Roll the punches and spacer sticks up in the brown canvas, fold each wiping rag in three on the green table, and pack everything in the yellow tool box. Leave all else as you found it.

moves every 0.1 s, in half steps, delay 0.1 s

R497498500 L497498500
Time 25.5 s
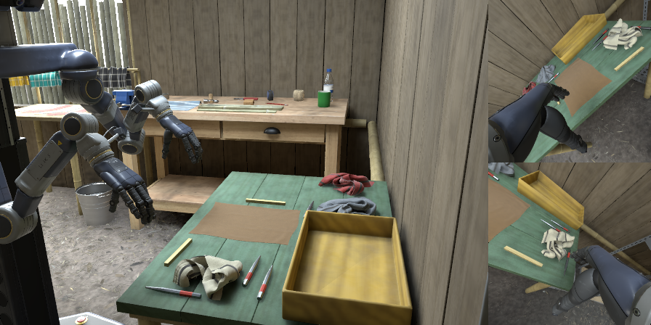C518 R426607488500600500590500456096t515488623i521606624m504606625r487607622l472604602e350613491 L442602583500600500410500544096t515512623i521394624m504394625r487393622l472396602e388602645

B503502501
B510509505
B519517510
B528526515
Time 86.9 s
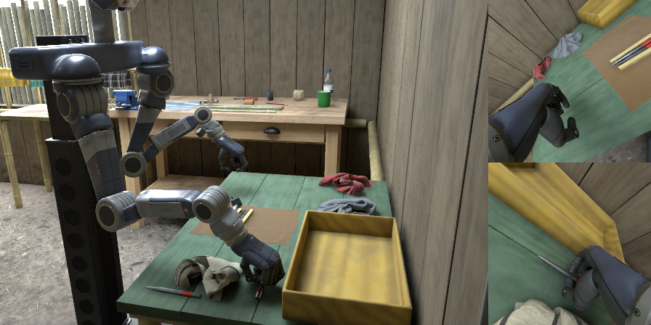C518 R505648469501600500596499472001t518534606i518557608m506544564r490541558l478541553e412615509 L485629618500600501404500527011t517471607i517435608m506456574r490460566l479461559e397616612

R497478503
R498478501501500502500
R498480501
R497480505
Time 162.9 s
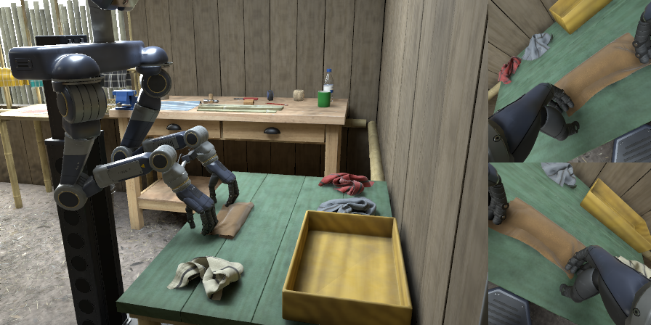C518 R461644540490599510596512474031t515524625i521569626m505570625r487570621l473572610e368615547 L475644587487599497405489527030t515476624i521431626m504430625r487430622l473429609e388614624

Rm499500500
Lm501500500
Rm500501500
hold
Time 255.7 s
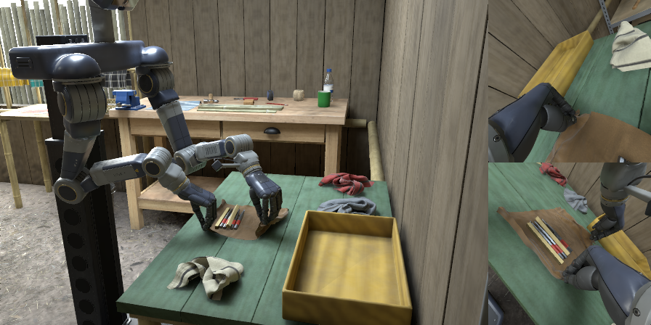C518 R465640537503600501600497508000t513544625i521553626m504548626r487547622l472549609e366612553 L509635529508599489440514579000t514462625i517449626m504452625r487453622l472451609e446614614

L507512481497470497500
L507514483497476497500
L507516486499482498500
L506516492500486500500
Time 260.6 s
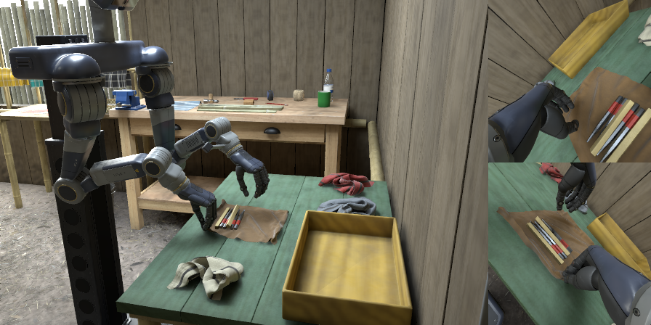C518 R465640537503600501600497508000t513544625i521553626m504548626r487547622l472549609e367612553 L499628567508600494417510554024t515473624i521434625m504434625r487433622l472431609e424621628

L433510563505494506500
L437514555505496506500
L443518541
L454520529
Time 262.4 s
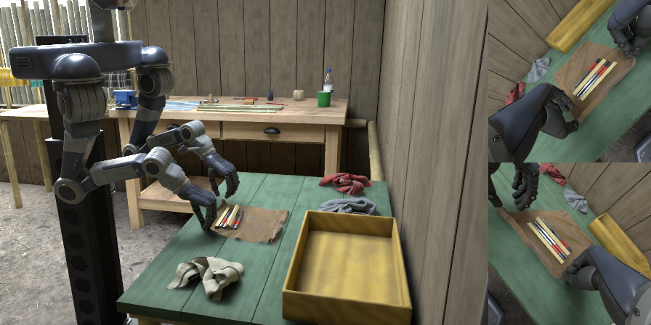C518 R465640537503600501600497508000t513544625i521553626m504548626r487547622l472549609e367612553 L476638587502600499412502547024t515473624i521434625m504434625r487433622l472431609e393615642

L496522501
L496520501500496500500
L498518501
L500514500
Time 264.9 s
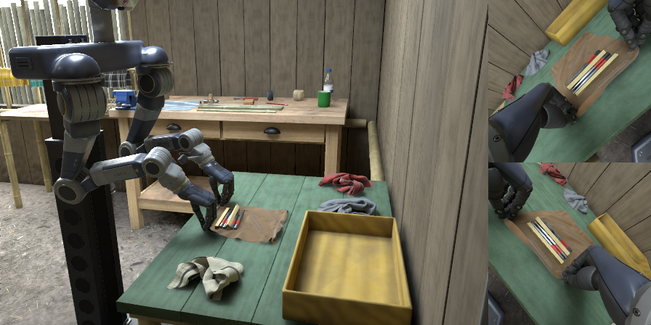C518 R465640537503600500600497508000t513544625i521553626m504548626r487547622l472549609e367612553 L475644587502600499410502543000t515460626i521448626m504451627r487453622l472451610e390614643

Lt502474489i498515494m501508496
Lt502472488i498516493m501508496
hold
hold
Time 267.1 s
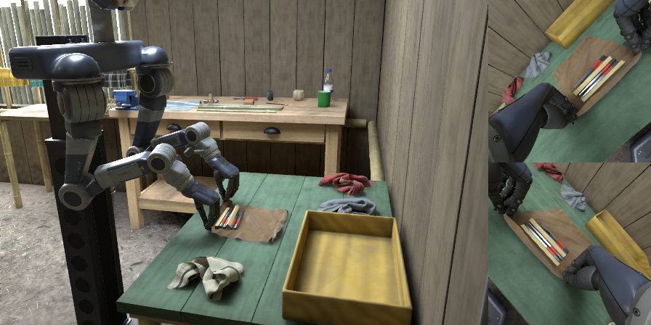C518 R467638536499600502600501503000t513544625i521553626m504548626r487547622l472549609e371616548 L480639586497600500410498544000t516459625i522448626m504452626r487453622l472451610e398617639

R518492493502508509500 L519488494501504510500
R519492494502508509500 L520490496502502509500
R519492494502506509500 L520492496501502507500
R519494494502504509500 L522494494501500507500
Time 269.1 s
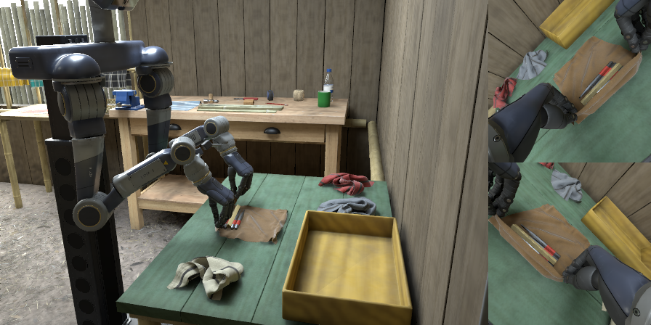C518 R476635533487599506599514494000t513544625i521553626m504548626r487547622l472549609e390620521 L489636584485599501412487546000t516459625i522448626m504452626r487453622l472451610e417621631

R512492495 L510490496
R513490494 L512490495
R513490497 L513490497501500502500
R513492497 L513492497
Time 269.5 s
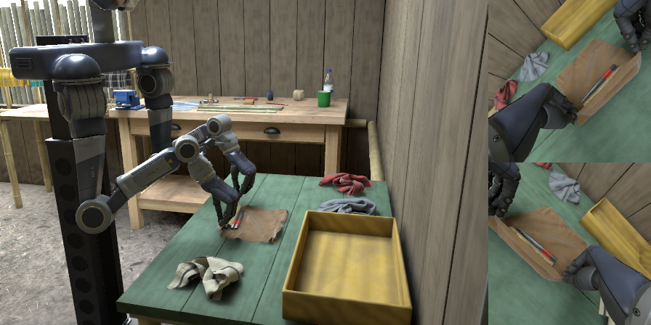C518 R479634532486599506599514494000t513544625i521553626m504548626r487547622l472549609e395620515 L491634583485599501413486546000t516459625i522448626m504452626r487453622l472451610e420621629

R514496495500500503500 L513496497501500502500
R514498495501500504500 L514498495501500502500
R516500494501500504500 L516500494503500503500
R514502495501500504500 L516500494501500504500
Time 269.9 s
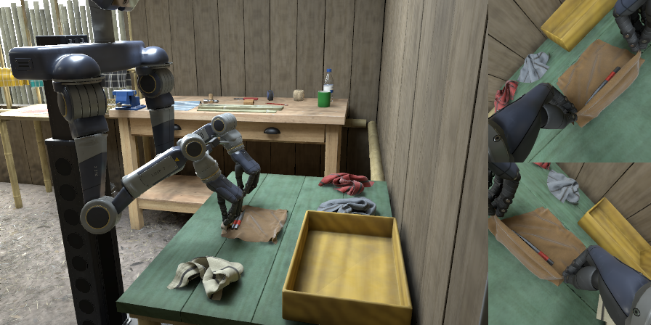C518 R482633531484599506599516495000t513544625i521552626m504548626r487547622l472549609e400618510 L495633582484599503413484546000t516459625i522447626m504452626r487453622l472451610e425621627

R514502495501500504500 L514502495502502506500
R514500495500500503500 L513502497
R513500497500500503500 L511500498503500503500
R509500498500500503500 L509500498
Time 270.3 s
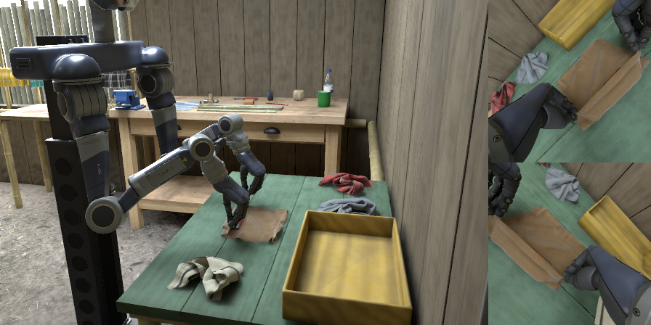C518 R486634530481598507598520495000t513544625i521552626m504548626r487547622l472549609e405616505 L498634581480598505414480546000t516459625i522447626m504452626r487453622l472451610e431620625

R504500499
hold
hold
hold
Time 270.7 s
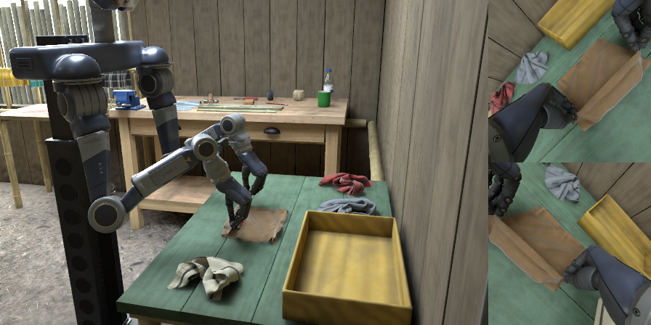C518 R486634530480598507598520495000t513544625i521552626m504548626r487547622l472549609e406616505 L499634580479598505414479546000t516459625i522447626m504452626r487453622l472451610e432620625

hold
hold
hold
hold
hold
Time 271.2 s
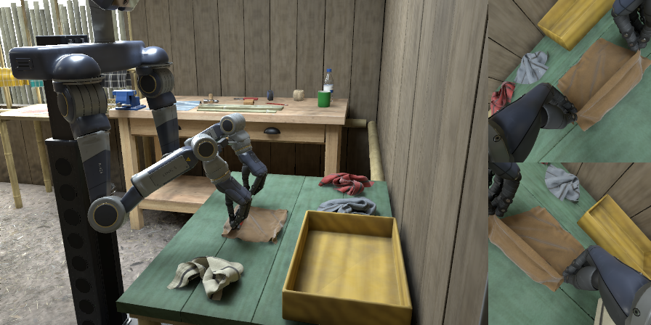C518 R486634530480598507598520495000t513544625i521552626m504548626r487547622l472549609e406616505 L499634580480598505414479546000t516459625i522447626m504452626r487453622l472451610e432620625

hold
hold
hold
hold
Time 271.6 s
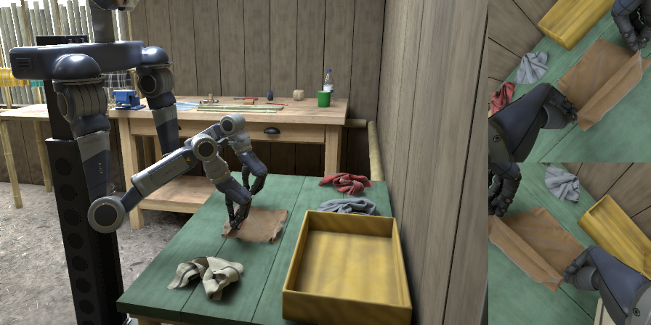C518 R486634530480598507598520495000t513544625i521552626m504548626r487547622l472549609e406616505 L499634580479598505414479546000t516459625i522447626m504452626r487453622l472451610e432620625

hold
hold
hold
hold
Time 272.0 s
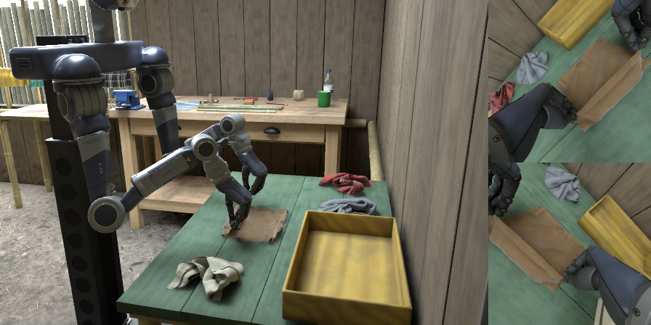C518 R486634530480598507598520495000t513544625i521552626m504548626r487547622l472549609e406616505 L499634580480598505414479546000t516459625i522447626m504452626r487453622l472451610e432620625

hold
R500498500 L500500500
R502500499 L503500500
R506502498 L506500500
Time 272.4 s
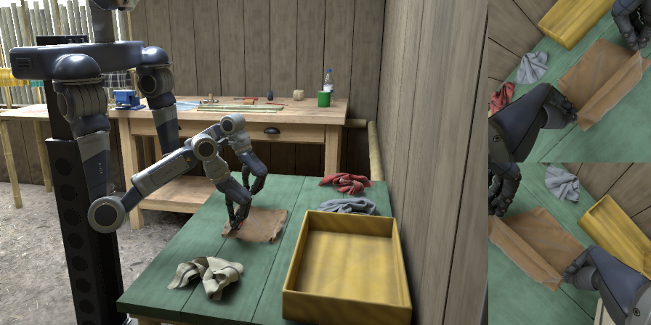C518 R487634530480598507598520495000t513544625i521552626m504548626r487547622l472549609e407615505 L499634580480598505414479546000t516459625i522447626m504452626r487453622l472451610e432620625

R509502498 L509502498
R513502497 L513502497
R514504495 L516504497
R514506495 L516506497
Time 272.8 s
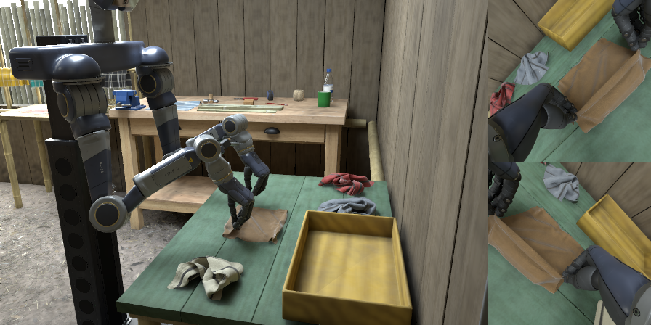C518 R489634529480598507598520495000t513544625i521552626m504548626r487547622l472549609e408615504 L501635580479598505414479546000t516459625i522447626m504452626r487453622l472451610e434619624

R513508497 L513508497500500500500
R511512498 L510512496
R510514499500500503500 L510514496501500502500
R509516498501500507500 L509514498502500506500
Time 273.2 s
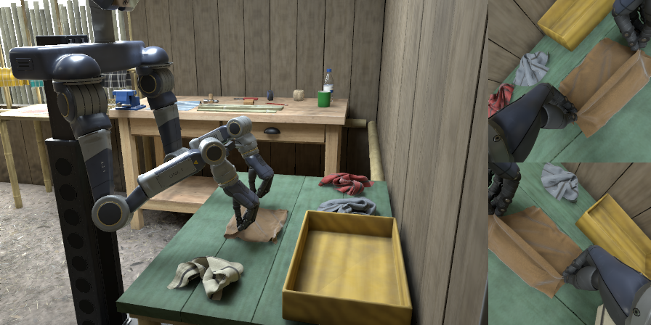C518 R492637528480598507598521495000t513544625i521552626m504548626r487547622l472549609e410614503 L505637579479598505414479546000t516459625i522447626m504452626r487453622l472451610e436619624

R507516499501498510500 L507514499504500507500
R504514499499498511500 L504516499505500509500
R502512499501500510500 L502514499505502509500
R502508499501500507500 L500508500504502507500
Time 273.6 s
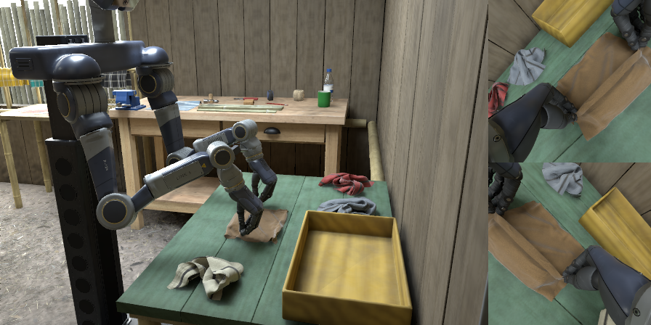C518 R494641528472596507596528496000t513544625i521552626m504548626r487547622l472549609e414612501 L506641578473596509415472545000t516459625i522447626m504452626r487453622l472451610e440618622

L500504500
hold
hold
hold
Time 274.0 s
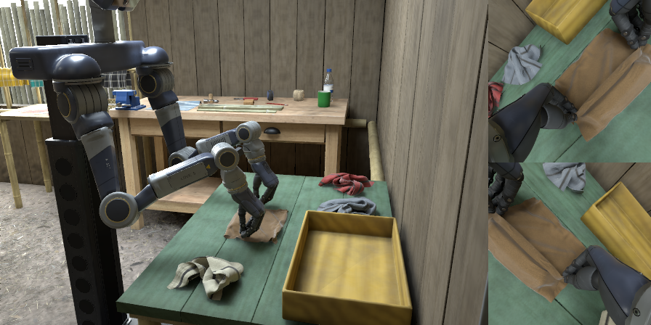C518 R494641528470595507595531496000t513544625i521552626m504548626r487547622l472549609e415612501 L507642578471595510417469546000t516459625i522447626m504452626r487453622l472451610e440618622

R498500501
hold
R498502501 L499502498
R498502504
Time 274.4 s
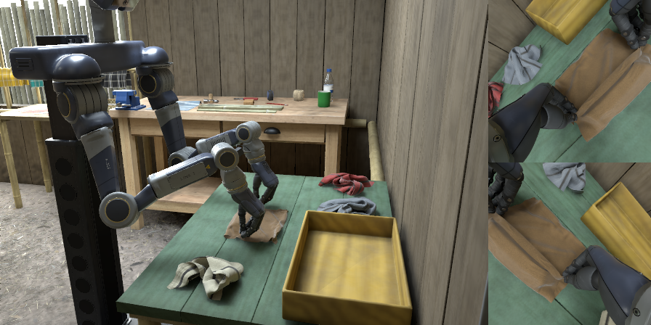C518 R494641528470595507595531496000t513544625i521552626m504548626r487547622l472549609e415612501 L507642578471595510416470546000t516459625i522447626m504452626r487453622l472451610e440618622

R498502504 L499502498
hold
hold
hold
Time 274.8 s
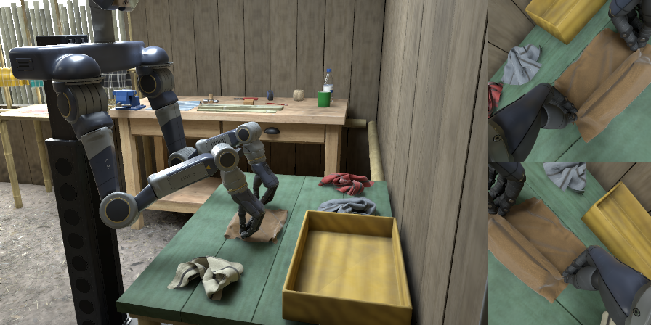C518 R494642528470595507595531496000t513544625i521552626m504548626r487547622l472549609e415612501 L507642578471595510416470546000t516459625i522447626m504452626r487453622l472451610e440618622

hold
Rt505525489i498483493m501494496r500501500l500501500 Lt501477490i497514494m500505496r500499500l500499500
Rt504510496i500495498m500504499r500508500l498508501 Lt500491495i498504498m500496499r500493500l499494500
Rt501489500i499512501m500513500r499518500l499515501 Lt499508499i499490500m500485500r499482500l499483500
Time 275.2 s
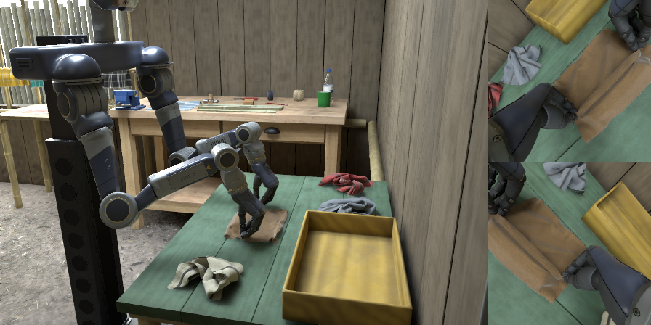C518 R494642528470595507595531496000t514546624i523549625m504548626r487547622l472550609e415612501 L507642578471595510416470546000t516459625i522447626m504452626r487453622l472451610e440618622

Rt501478501i497521502m500515500r499519500l500518500 Lt499516499i500486500m500481500r499481500l499480501
Ri498519501m500511500r500513500l501511499 Lt500518500i500483500m500484500r500486500l501487500
Ri499511500m500509500r501507500l501506499 Lt500512500i500491499m500492500r501493500l501493499
Rt500495500l501504499 Lt500504500l501497499
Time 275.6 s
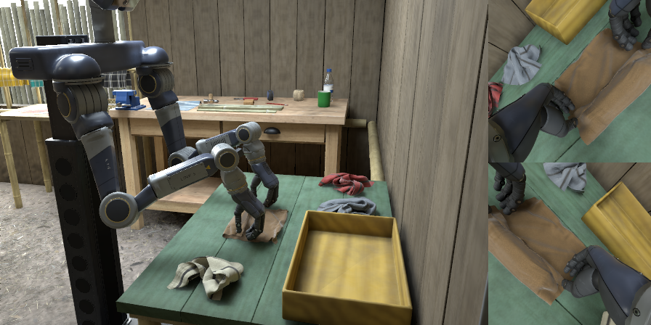C518 R494642528470595507595531496018t515531625i521564626m504563626r487566622l471567610e415612501 L507642578471595510416470546022t515471624i521434626m504434625r487434622l471432610e440618622

Li500501499
hold
hold
hold
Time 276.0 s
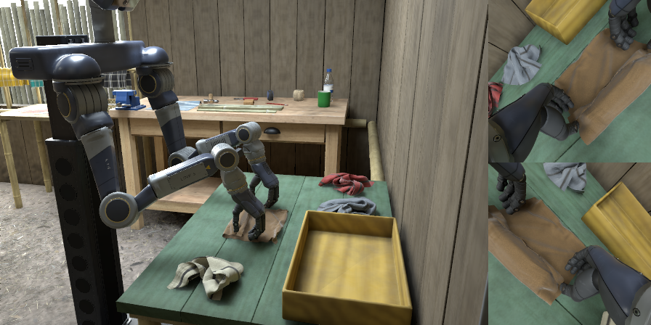C518 R494642528470595507595531496028t515526625i521568626m504568626r488569622l472571609e415612501 L507642578471595510416470546028t515475624i521432625m504432625r488431622l472429609e440618622

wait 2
L497498500
R498496501 L498496501
L498496501
R500494500 L500494500
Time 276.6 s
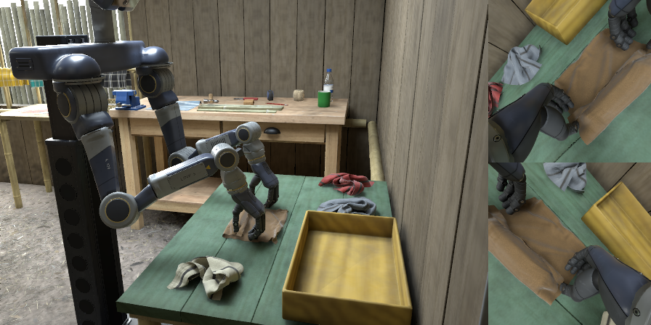C518 R494642528470595507595531496028t515526625i521568626m504568626r488569622l472571609e415612501 L507642578471595510416470546028t515475624i521432625m504432625r488431622l472429609e440618622

R500494500 L500494500
R500490500e509492489 L500488500
R502482499 L502480499
R506474498 L506472498
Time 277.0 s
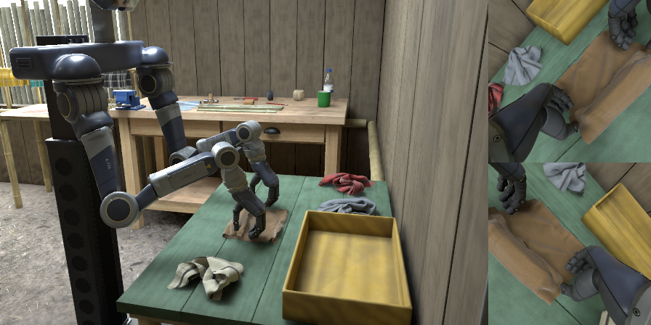C518 R494640528470595507595531496028t515526625i521568626m504568626r488569622l472571609e417610500 L507640578471595510416470546028t515475624i521432625m504432625r488431622l472429609e442617621

R513468497499502496500 L514468495497498497500
R523472493498502489500 L528472489494498490500
R536484487499502480500 L541484483491498481500
R549492484499504474500 L550496478489496475500
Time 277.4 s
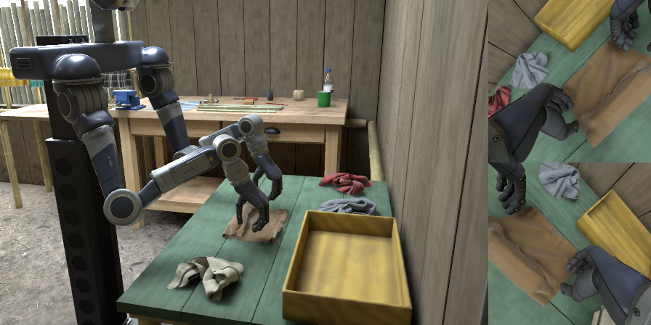C518 R498635527473596507596527495028t515526625i521568626m504568626r488569622l472571609e419609499 L511635576474596508415473546028t515475624i521432625m504432625r488431622l472429609e445616620

R557498480498506470500 L556502475488494474500
R555502481498504470500 L554502477486496475500
R547504483498504473500 L548502479487496476500
R533502490499504480500 L535502485491496481500
